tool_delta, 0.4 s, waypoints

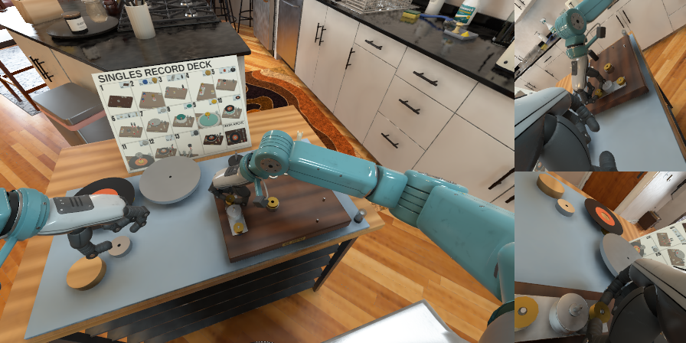R -70 501 337, 0 100 -1, -94 0 33, 10, tips 17 29 106, 18 64 107, 6 43 67. L -242 387 179, -1 100 0, -74 0 -68, 19, tips 17 -23 106, 17 -70 108, 6 -44 74. Base. Head -18 49. Camera 561, 0 75 66, 100 0 0

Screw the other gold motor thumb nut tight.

R500501500501499412508t500494500i500505500m500500500 L500500500500500500501t500500500i500500500m500500500 B500500500
